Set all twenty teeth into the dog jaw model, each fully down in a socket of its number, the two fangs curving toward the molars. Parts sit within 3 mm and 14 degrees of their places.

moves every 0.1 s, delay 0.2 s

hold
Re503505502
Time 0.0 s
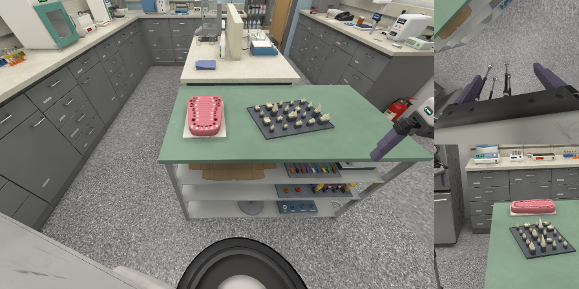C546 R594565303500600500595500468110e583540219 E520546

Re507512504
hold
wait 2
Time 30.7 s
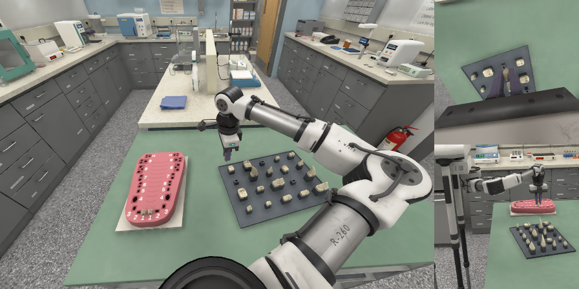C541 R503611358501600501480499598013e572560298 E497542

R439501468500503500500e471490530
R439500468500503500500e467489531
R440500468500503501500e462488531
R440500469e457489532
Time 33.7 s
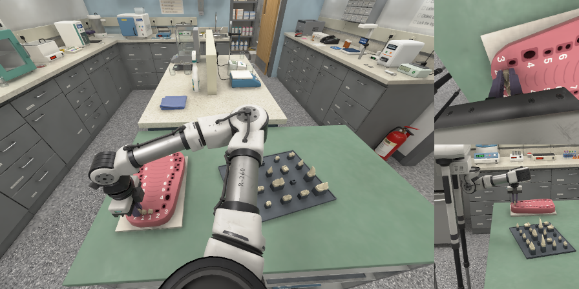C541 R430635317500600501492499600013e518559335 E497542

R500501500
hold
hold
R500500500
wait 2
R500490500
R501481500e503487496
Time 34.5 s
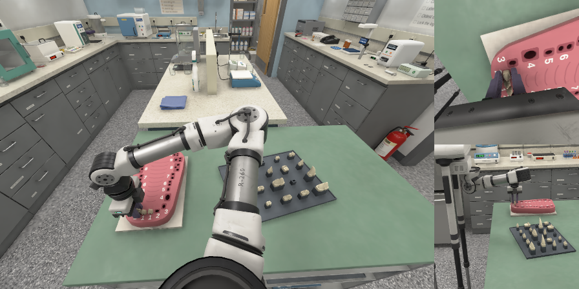C541 R430636317500600501492499600021e518559334 E497542

R505475501
R512475501500499500505
R529479502500498500500
R546485503500497500500e550492479
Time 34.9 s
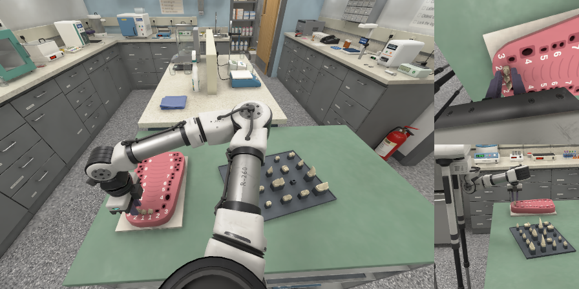C541 R431629317500600501492499600021e519555333 E497542

R559491504500497500500e562496471
R565494504500496500500e565501463
R566497504500496499500e567505457
R566500504499496499500e563508451
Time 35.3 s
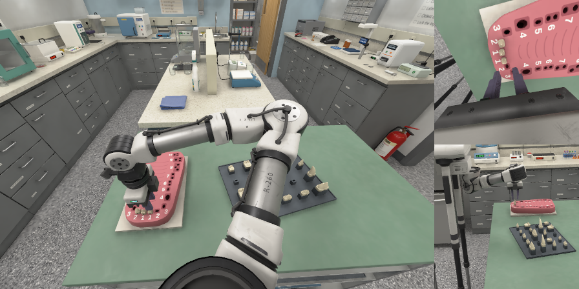C541 R448623318500600501488498599026e538552325 E497542

R566500504499496499500e560511445
R567500504500496500500e554513438
R566500504500496500500e547513435
R566501505500496499500e540513434
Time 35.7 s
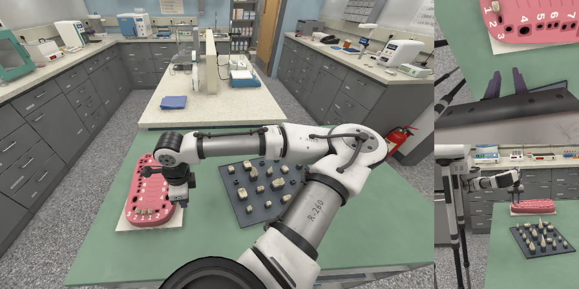C541 R478622321500600501482499598026e570557299 E497542

R566502505500495499500e531514435
R566504504500495499500e524514436
R563508504500496499500e517515443
R556514504500497499500e512515452
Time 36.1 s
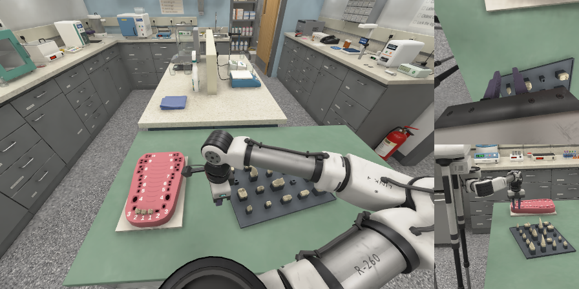C541 R502622323500600501476499597026e582561279 E497542

R540519503500498500500e507514467
R523522503e503512484
R510519502
R503514501
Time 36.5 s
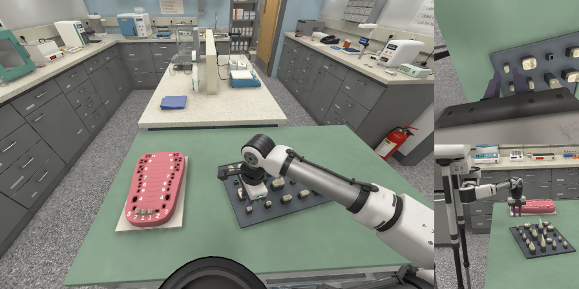C541 R525627325500600501472499596026e588568259 E497542

R500507500
hold
hold
R501511500
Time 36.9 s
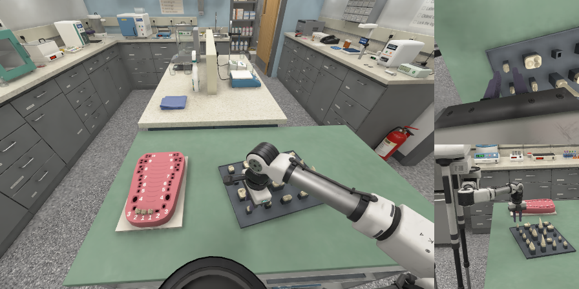C541 R527633325500600501472500596026e588571257 E497542

R503521500500500499500
R502522500
R501516500
R500509500
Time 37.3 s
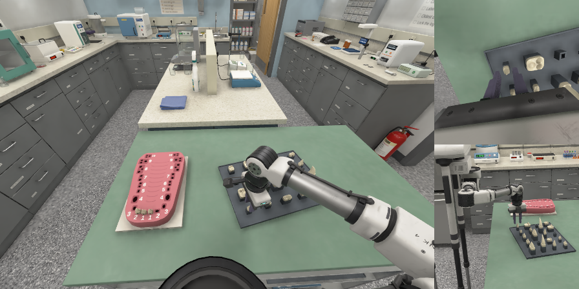C541 R528638325501600501472500596026e588573257 E497542

hold
hold
R500500500500500500474
hold
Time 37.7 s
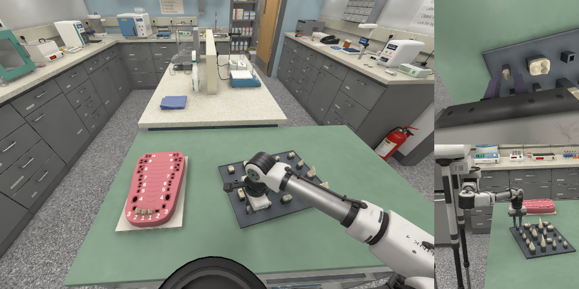C541 R528642325501600500472500596026e588575258 E497542

hold
hold
hold
hold
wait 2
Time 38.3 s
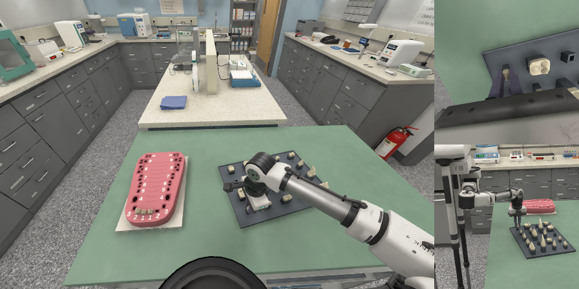C541 R528642325501600500472500596013e588575258 E497542

R500490500
R500478500
R499463500e499478498
R495454500e498473501
R479454499500502500500e495472514
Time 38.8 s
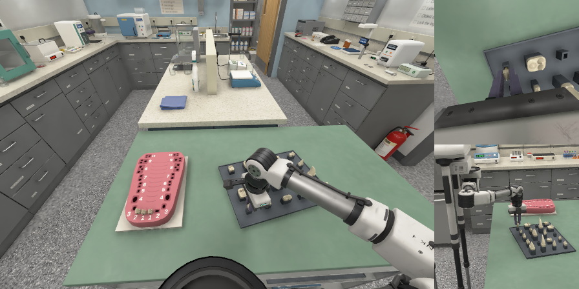C541 R528636325501600501472500596013e588573257 E497542

R461462497500504500500e493477529
R444474496499504500500e489478546
R435484496499504501500e482478557
R431493496500505501500e475478563
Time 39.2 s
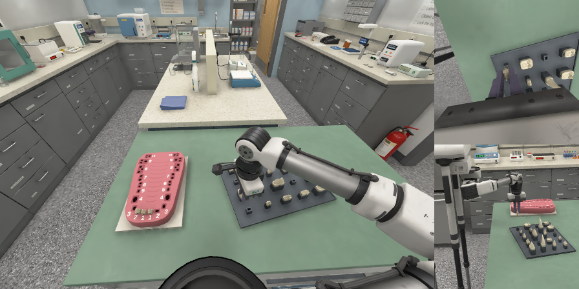C541 R514618324502600501476499597013e585560268 E497542

R430497496500505501500e468480566
R430500495500505501500e459481567
R430501496500505501500e451481565
R429502496500505501500e445492565
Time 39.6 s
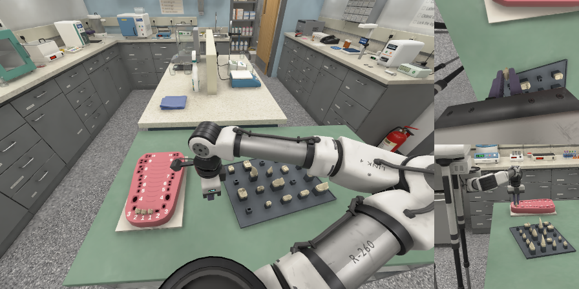C541 R489616322501600501481499598013e576553287 E497542

R430503496500505500500e440507565
R434507496500505501500e440509555
R442512496500504501500e443505542
R460517498e458503526
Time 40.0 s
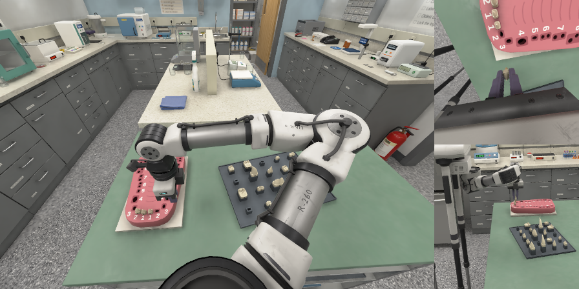C541 R458617319501600501489499599013e548551319 E497542

R477520499
R491519500500501501500
R497514500
R500508500
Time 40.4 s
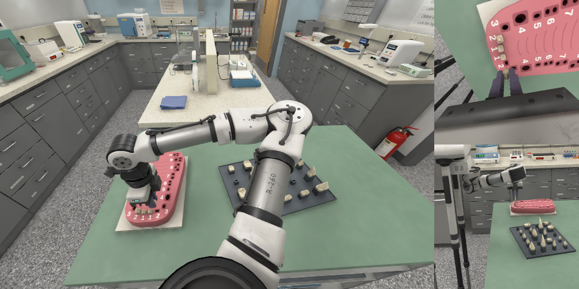C541 R446624318501600501491499600013e535553327 E497542

hold
hold
hold
R501507500
R501514500500500499500
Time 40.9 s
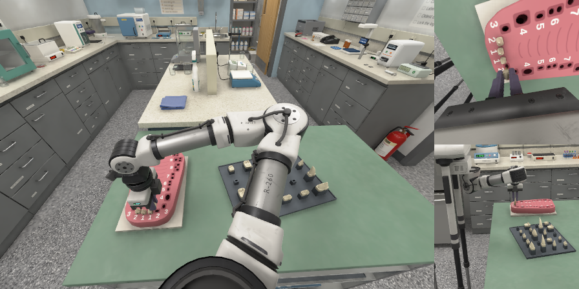C541 R446626318500600501492499600013e535554327 E497542

R501517500
R500516501
R500515500e498503502
R500513500e498503502
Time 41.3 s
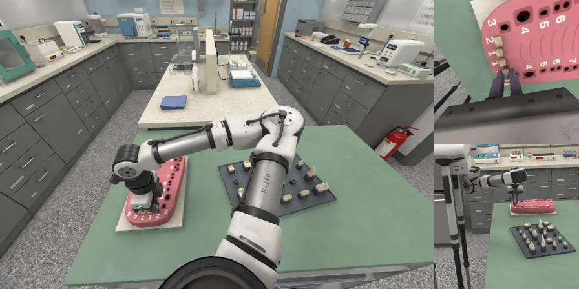C541 R446632319501600501492499600013e534557329 E497542

hold
R500503499
hold
hold
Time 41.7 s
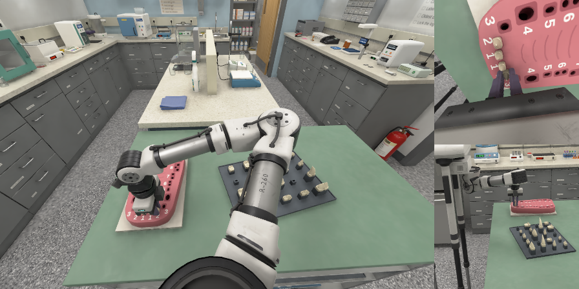C541 R446636319501600501492499600013e534558329 E497542

R500502500500500500510
R500502500500500500508
hold
hold
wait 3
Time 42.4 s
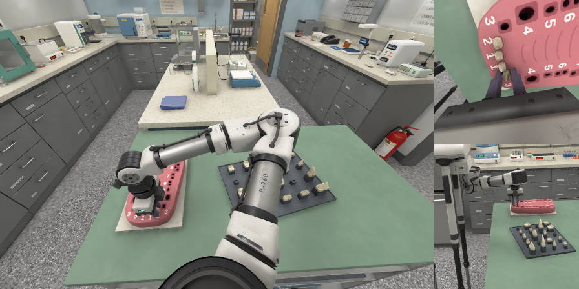C541 R446636319501600501492499600021e534558329 E497542

hold
R501490500
R503478501500500500506
R510463505500499500500
R521455509500498500500e525481480
R537458516500497500500e541484470
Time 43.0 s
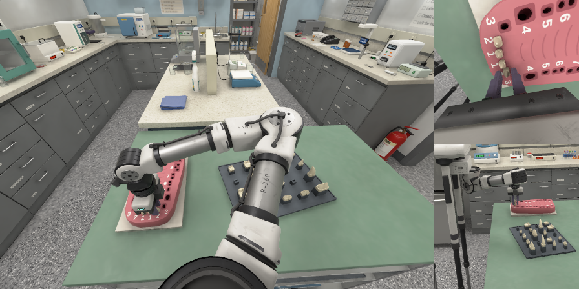C541 R446632319501600501492499600021e535556328 E497542

R550468522500497500500e550493463
R559481526500497500500e553504459
R562490527500497500500e550511458
R563496526500496499500e545513458
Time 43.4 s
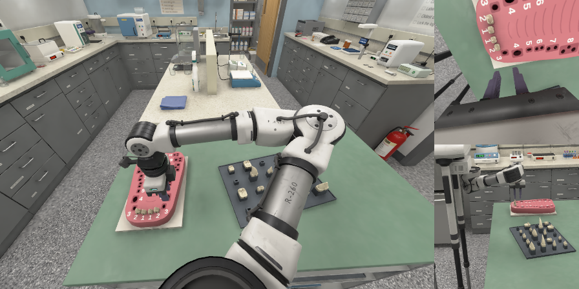C541 R460616325501600501488499599027e550551317 E497542

R564499527500496499500e538514459
R564501527500497499500e532512460
R564501527500497500500e526512463
R563500527500497500500e521512467
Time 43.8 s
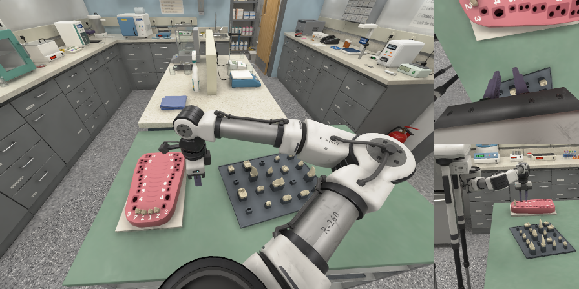C541 R488613338501600501483499598027e572557296 E497542

R563500528500497499500e517511472
R564501528500496499500e513509476
R564501528500496499500e510508481
R564501527500497499500e508507484
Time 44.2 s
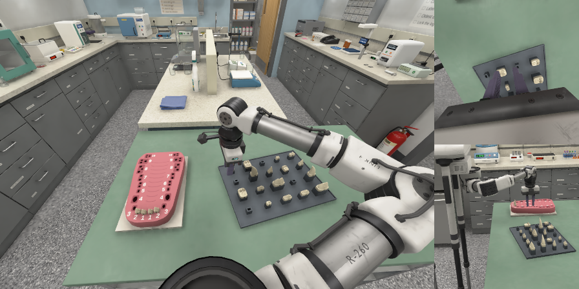C541 R511613347500600500479500598027e579561287 E497542

R563503527501497499500e505507490
R560506527501497499500e503507495
R555509524500497499500e501507500
R541514518e500508503
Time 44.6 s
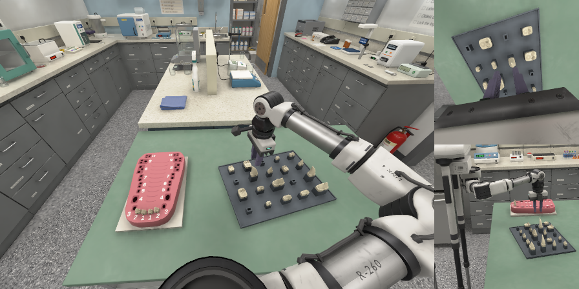C541 R537613359501600500474500597027e582564280 E497542

R526518512
R511517507
R504513503
R500507501501500500500
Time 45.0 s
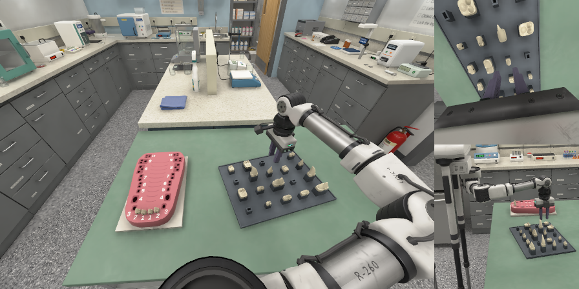C541 R554618367501600500471500596027e582568280 E497542

hold
hold
hold
R499508500
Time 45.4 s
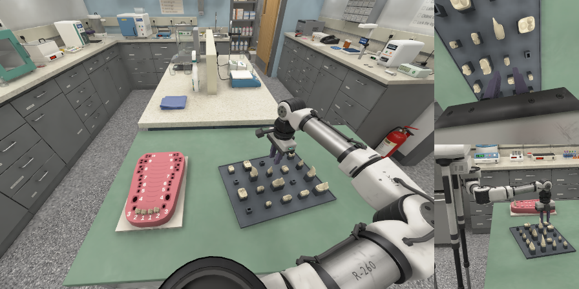C541 R555622367501600501471500596027e583570280 E497542

R498518501
R497527501e500512502
R497531501e500513502
R499531500e501515499
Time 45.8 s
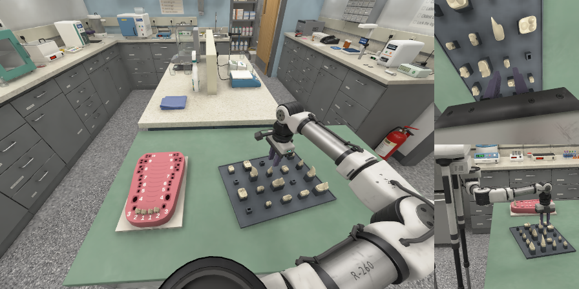C541 R555628368501600501471500596027e583573281 E497542

R500527500e501514499
R500520500500501501500e501509499
R499512500e500506499
R500506500500500500500
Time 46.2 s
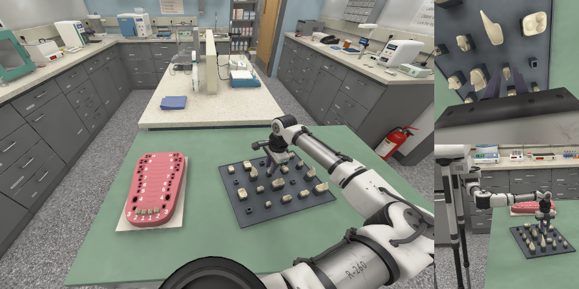C541 R554639368500600501472500596027e583578281 E497542

hold
hold
R500500500500500500473
hold
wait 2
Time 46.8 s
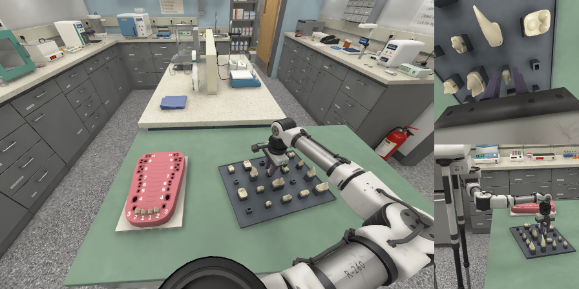C541 R554641368500600501472500596027e583579281 E497542

hold
hold
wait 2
R500490500
R500478500
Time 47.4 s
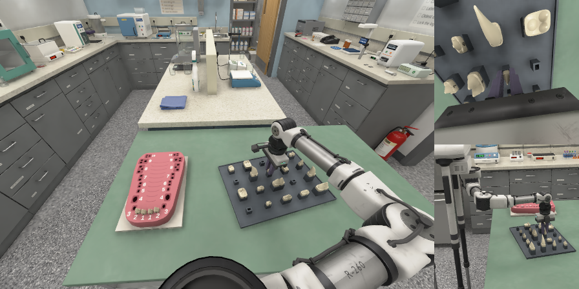C541 R554641368500600501472500596014e583579281 E497542

R499461500500501500500
R494449498500504500500e499473499
R480446492500513500500e498469499
R464451486500522500500e497469499
